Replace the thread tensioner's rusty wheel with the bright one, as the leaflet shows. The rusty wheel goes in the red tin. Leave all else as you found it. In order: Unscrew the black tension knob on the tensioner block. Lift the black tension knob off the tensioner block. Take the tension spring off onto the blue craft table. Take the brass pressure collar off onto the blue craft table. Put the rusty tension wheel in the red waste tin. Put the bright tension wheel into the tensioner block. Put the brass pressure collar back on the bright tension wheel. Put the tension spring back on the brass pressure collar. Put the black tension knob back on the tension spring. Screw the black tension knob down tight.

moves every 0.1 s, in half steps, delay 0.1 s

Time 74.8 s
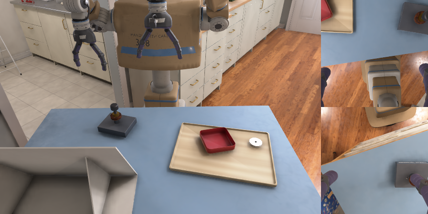C535 R429602469500600501586501450103t500439646i500559647e399525513 L499588451498599490401500517126t500575646i500426647e546518499

R551524431497570501500t500506500i500488500 L566528418479506504500e556520454
R550524432498568499500t500506500i500489500 L565528420476506504500e559524456
R550526432498568499500t500507500i500489500 L566528418475506506500e564526459
R550526432497570501500t500508500i500488500e583538455 L566528418473508507500e572532457
R549524434497568501500t500508500i500488500e591540462 L567530417471508506500e573536460
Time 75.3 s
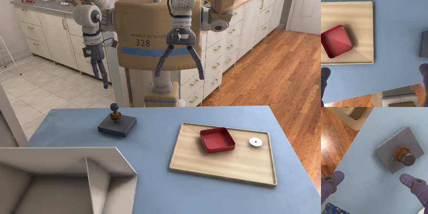C535 R442610450500600501540501408077t500449646i500542647e418534498 L515597428492596472403499523126t500575646i500426647e563524488

R544520438497562501500t500508500i500490500e592548467 L567528417470506507500e574544463
R533516452497548501500t500508500i500495500 L560526420470506507500e571548468
R524510468497534501500t500508500i500497500 L556526426473506507500e567554470
R511504486496516500500t500507500 L543518444478504505500e550544479
Rt500509498i500484496 L530510462485504502500e532530486
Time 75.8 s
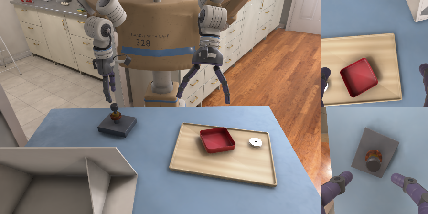C535 R451615437500600501496501400053t500462646i500532647e436544492 L531605407484586451404499529126t500575646i500426647e581536480

R495498504498500499500t500504500i500499500 L511502481490502501500
Rt500506499i500492498 L502498497
Rt500501501i500507502
Ri500505501
hold
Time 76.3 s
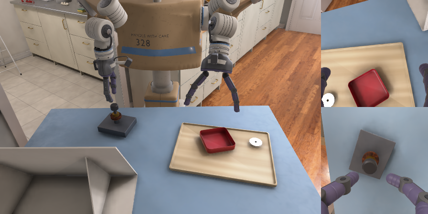C535 R451615437500600500495500400040t500469646i500526646e435544492 L534606402483583447405500530126t500575646i500426647e583537480

R497498505
R496496507
R494496510 L495494504
L494492506
hold
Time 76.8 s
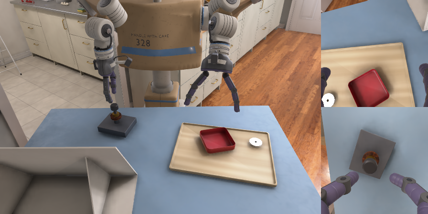C535 R451614437500600500495500400045t500469646i500530647e434543493 L534605403483583447405500530126t500575646i500426647e583537480

hold
hold
R497520512t500503499i500496499
R496538519t500510497i500485496
R495542516t500504499i500493499
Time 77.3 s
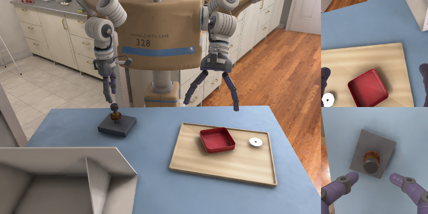C535 R451617438500600500495500400042t500470646i500529646e430544491 L534605403483583447405500530126t500575646i500426647e583537480

R497540510t500511498i500484496
R499536506t500497502i500507502
R500532504
R500518504i500511503
Ri500506501
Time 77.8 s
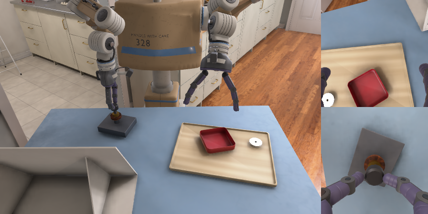C535 R451627439500600500495500400035t500474646i500525646e427548489 L534605403483583447405500530126t500575646i500426647e583537480

Rt500499500i500502500
R497498505
Ri500499500
hold
R500498504t500505500i500495500 Lt500495500i500506500
Lt500488500i500512500
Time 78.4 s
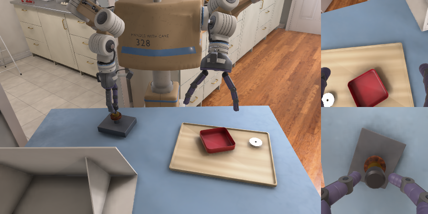C535 R451627439500600500495500400039t500472646i500528646e426548489 L534605403483583447405500530126t500574646i500426647e583537480

Rt500505500i500495500 Lt500488500i500512500
R498498503500498500500t500505500i500495500 Lt500490500i500511500
Rt500505500i500495500 Lt500493500i500511500
R498498503500498500500t500501500i500499500 Lt500495500i500511500
R498498503500496500500t500506498i500492497 Lt500495500i500511500
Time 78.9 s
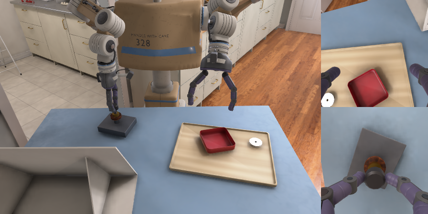C535 R451627439500600500496500400027t500479647i500522647e427548489 L534605403483583447405500530097t500558646i500444647e583537480

Rt500512495i500483493 Lt500494499i500511498
Rt500517493i500476490 Lt500493500i500511494
R498498503498498499500 Lt500492500i500512489
R498496503498490499500 Lt500492499i500513486
R498494503500454500500t500516494 Lt500492496i500511489
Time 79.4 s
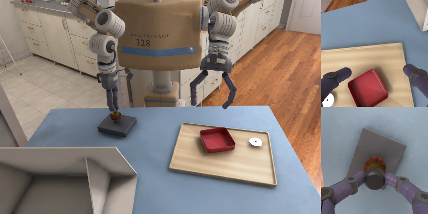C535 R451628439500600500499500400023t500480646i500520646e426548489 L534605403483583447405500530069t500548646i500463639e583537480

R498494503500412500500 Lt500492493i500510494
R498494503500392500500i500478492 Lt500492490i500509498
R498494503498388499500 Lt500488488i500506500
R498494503498386499500e507492504 Lt500490491i500505500
R498494503500390500500e507502500 Lt500492495
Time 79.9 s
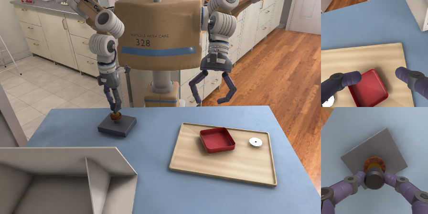C535 R451628439500600500573500432023t500480646i500519646e427544491 L534605403483583447405500530039t500533633i500477631e583537480

R500494504500390500500e507506497 Lt500495498
R500494504500388500500e505504499 Lt500495500
R500494504500388500500e507502500 Lt500495500
R500494504500388500500e507504500 Lt500495499i500502499
R500494504500386500500e505504499 Lt500494498i500506497
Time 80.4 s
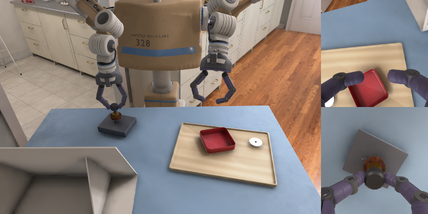C535 R451628439500600500596500527023t500480646i500519646e427544491 L533605403483583447405500530028t500524630i500479631e583537480

R500494504500390500500 Lt500499500i500499500
R500494504500388500500e504502500 Li500498501
R500494504500390500500e507508497
R500494504500386500500e505508496
R500494504500388500500
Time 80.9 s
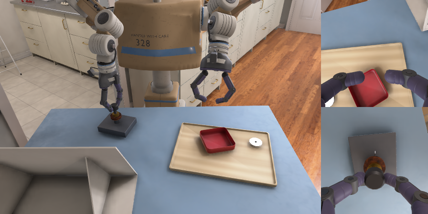C535 R451627439500600500529500596023t500480646i500520646e427544491 L533605403483583447405500530026t500522630i500479631e583537480

R500494504500388500500e504502500
R500494504500390500500e505506499
R500494504501388498500e501508498
R500494504500388500500e504506498
R499494506498388499500
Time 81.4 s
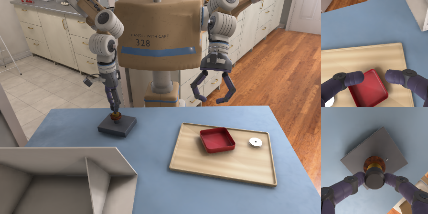C535 R451627439500600500433500574023t500480646i500520646e427544491 L534605403483583447405500530026t500522630i500479631e583537480

R499494506500390500500e505504499
R499494506500390500500e505510496
R499494506500388500500e505508496
R499494506500388500500
R497494505500398500500
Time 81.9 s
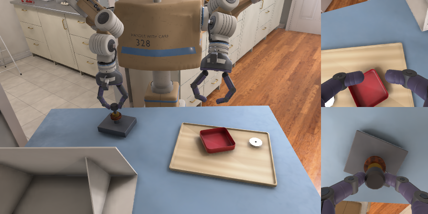C535 R451627439500600500402500482023t500480646i500520647e427543492 L534605403483583447405500530026t500522630i500479631e583537480

R497494505500434500500
R497494505500476500500
hold
hold
Rt500512495i500483493
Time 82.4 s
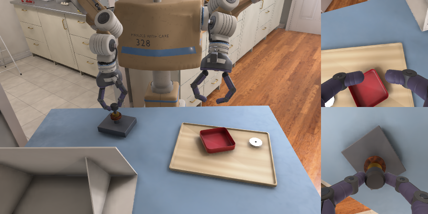C535 R451627439500600500417500445023t500480646i500520647e428542492 L534605403483583447405500530026t500522630i500479631e583537480

Rt500504499i500494498
R497494505500504500500t500499500i500501500
R497494505500512500500t500497500i500503500
R498496503500548500500t500495500i500504500
R498498503500588500500t500494500i500505500
R498502503500610500500t500496500i500503500 L499498502
R496500502500614500500
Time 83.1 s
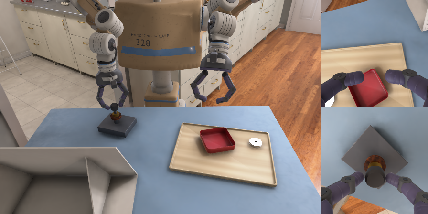C535 R451627439500600500401500485035t500474646i500526647e427544491 L534605403483583447405500530026t500522630i500479631e583537480

R497500505500612500500
R499500506500610500500
R497500505500612500500e507514492
R498498503500614500500
R500498504500610500500e508504498
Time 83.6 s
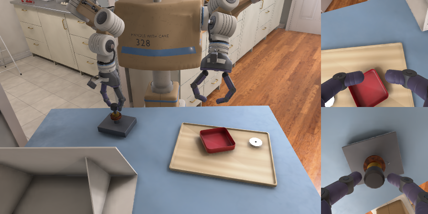C535 R451627439500600500437500578037t500473646i500527647e426548489 L534605403483583447405500530026t500522630i500479631e583537480

R497500505500610500500e507500500
R497498505500612500500
R500498504500612500500e508506498
R498498503502614501500e512502500
R498498503500612500500e510500499
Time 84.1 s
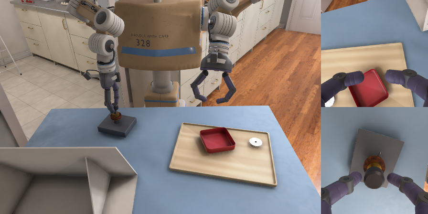C535 R451628439500600500533500594037t500473646i500527647e427548489 L534605403483583447405500530026t500522630i500479631e583537480

R499498506500610500500e504504498
R499498506500614500500e505504499
R498498503500614500500e505506499
R498498503500612500500e505506499
R498498503500612500500e504506498
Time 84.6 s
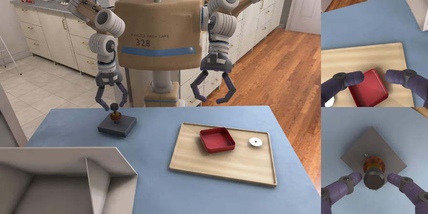C535 R451627439500600500598500521037t500473646i500527647e427548489 L534605403483583447405500530026t500522630i500479631e583537480

R497498505500612500500e505504499
R497498505500612500500e505504499
R497498505500614500500e505504499
R500496504500612500500e505504499
R500498504500612500500e505504499
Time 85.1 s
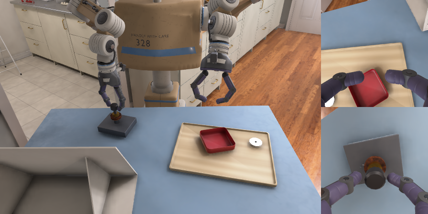C535 R451627439500600500568500427037t500473646i500527647e427548489 L534605403483583447405500530026t500522630i500479631e583537480

R498498503500610500500
R498498503500606500500e502510497
R498498503498568499500
R497498505
R497498505500504500500
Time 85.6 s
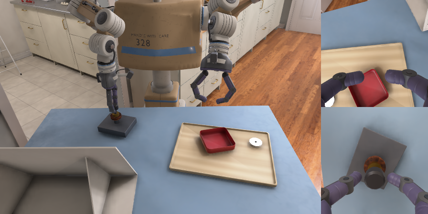C535 R451627439500600500495500400037t500473646i500527647e426549489 L534605403483583447405500530026t500522630i500479631e583537480

hold
R500498504
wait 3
R500498504
hold
hold
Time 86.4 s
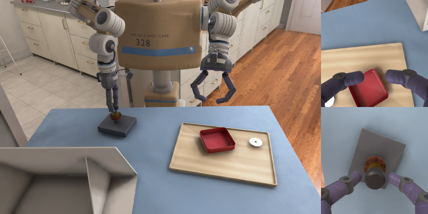C535 R451627439500600500495500400037t500473646i500527647e427549489 L534605403483583447405500530026t500522630i500479631e583537480

hold
Rt500505500i500494500
R498498503500498500500
Rt500505500i500494500
R497498505500498500500t500505500i500494500
R497498505500496500500t500502500i500499499
Rt500506498i500490496
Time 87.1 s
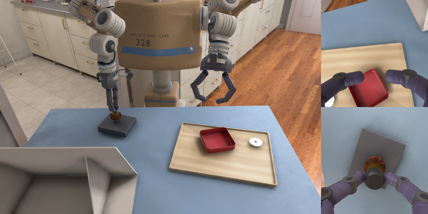C535 R451627439500600500497500400026t500479646i500522648e427549489 L534605403483583447405500530026t500522630i500479631e583537480

R498498503498498499500t500511495i500481492
R498498503498490499500t500516493i500474489
R499498506500454500500
R499496506500414500500i500476490
R500494504500392500500
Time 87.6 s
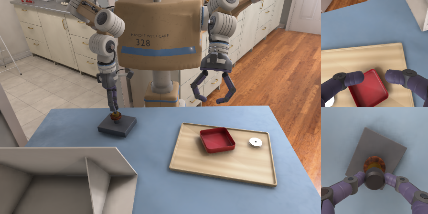C535 R451628439500600500521500402023t500480645i500519646e426547489 L534605403483583447405500530026t500522630i500479631e583537480

R500494504500390500500
R499494506500390500500
R497494505500388500500
R498494503500386500500e507502500
R500494504500388500500e505510496
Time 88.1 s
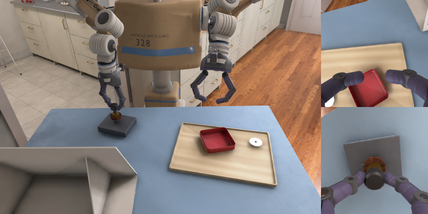C535 R451628439500600500594500466023t500480645i500519646e427544491 L534605403483583447405500530026t500522630i500479631e583537480

R500494504501388498500e507508497
R500494504500388500500e507504500
R500494504500388500500
R500494504500388500500e508504498
R500494504500388500500
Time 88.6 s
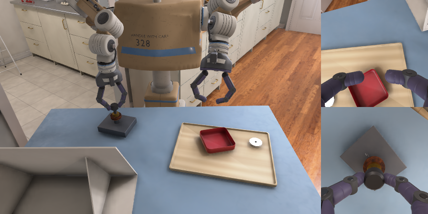C535 R451627439500600501579500561023t500479645i500519646e427544491 L534605403483583447405500530026t500522630i500479631e583537480

R500494504498386499500e504504498
R500494504498386499500e502508497
R500494504500388500500e505508496
R500494504500390500500
R500494504500388500500e507502500
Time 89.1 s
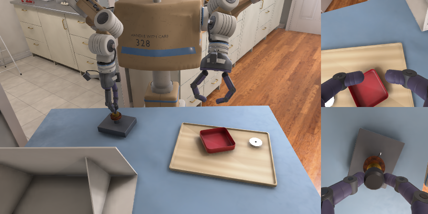C535 R451627439500600500488500599023t500479645i500519646e427543491 L533605403483583447405500530027t500522630i500479631e583537480

R501494505500388500500e507508497
R501494505500386500500e507508497
R501494505498390499500e504504498
R501494505498390499500e504504498
R501494505500388500500e505504499
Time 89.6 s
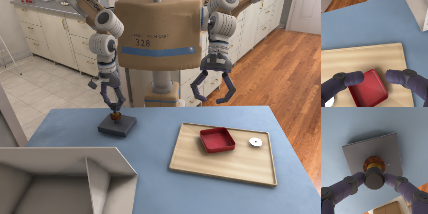C535 R451627439500600500405500532023t500480645i500519646e427544491 L534605403483583447405500530027t500522630i500479631e583537480

R501494505500388500500e509506496
R501494505501388498500
R499494506501396498500
R499494506500432500500
R499494506500474500500
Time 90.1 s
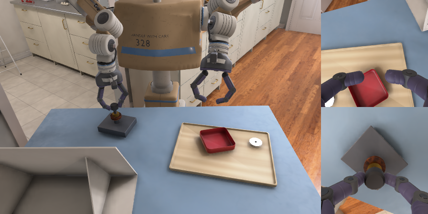C535 R451627439500600500414500449023t500480645i500519646e428542492 L534605403483583447405500530027t500522630i500479631e583537480

hold
hold
Rt500512496i500482494
R499494506500504500500t500504499i500494498
Rt500499500i500501500
R499496506500512500500t500497500i500503500
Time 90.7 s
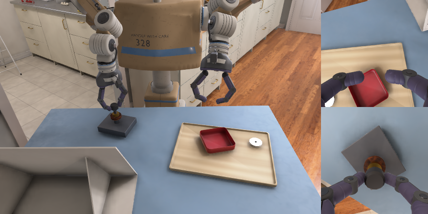C535 R451627439500600500416500445025t500479646i500521647e428542493 L534605403483583447405500530027t500522630i500479631e583537480

R498496503500550500500t500495500i500504500
R498498503500590500500t500494500i500504499
R498500503500608500500t500496500i500504499
R498500503500612500500i500502499
R498500503500612500500i500501500
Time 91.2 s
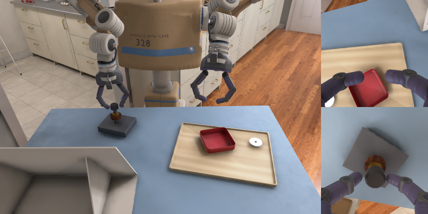C535 R451627439500600500400500507037t500473646i500526646e427545490 L534605403483583447405500530027t500522630i500479631e583537480

R497500505500610500500
R497498505500610500500e504516493
R497498505500612500500e507506497
R500498504500610500500e508502498
R500498504500612500500
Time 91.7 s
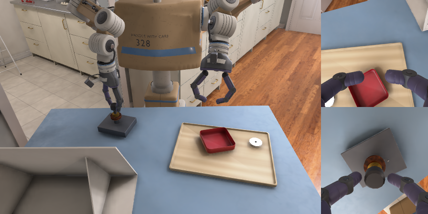C535 R451627439500600500463500593037t500473646i500527646e426548489 L534605403483583447405500530027t500522630i500479631e583537480

R497500505500612500500e507506497
R497500505500612500500e510500499
R498498503500612500500e510502499
R500496504500612500500e508504498
R499498506500614500500e505504499
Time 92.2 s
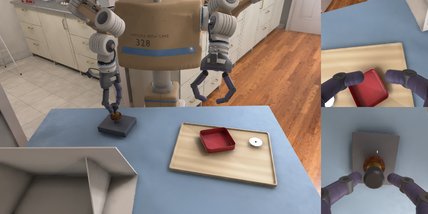C535 R451627439500600500552500586037t500473646i500527646e427548489 L534605403483583447405500530027t500522630i500479631e583537480

R497498505500610500500e505504499
R497498505500614500500e505506499
R498498503500612500500e507502500
R498498503500612500500
R498496503500612500500e507508497
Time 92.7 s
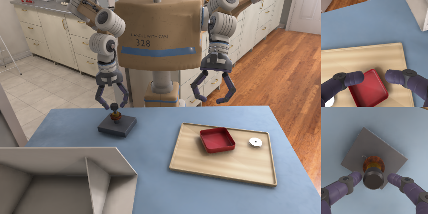C535 R451627439500600500600500501037t500473646i500527646e427548489 L534605403483583447405500530027t500522630i500479631e583537480

R497498505500612500500e503502499
R499498506500612500500e504500500
R500498504500612500500e504504500
R498498503500612500500e505506499
R498498503498614499500e502506497
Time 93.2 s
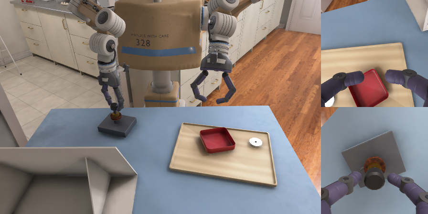C535 R451627439500600500552501415037t500473646i500527646e427548489 L534605403483583447405500530027t500522630i500479631e583537480

R498498503498604499500
R497498505500568500500
R497498505500526500500e505504499
R500498504500504500500
hold
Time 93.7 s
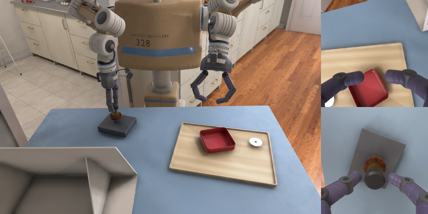C535 R451627439500600500495500400037t500473646i500527646e427549489 L534605403483583447405500530027t500522630i500479631e583537480

hold
R497500505500498500500t500504500i500496500
hold
R498498503500498500500t500504500i500496500
Rt500504500i500496500
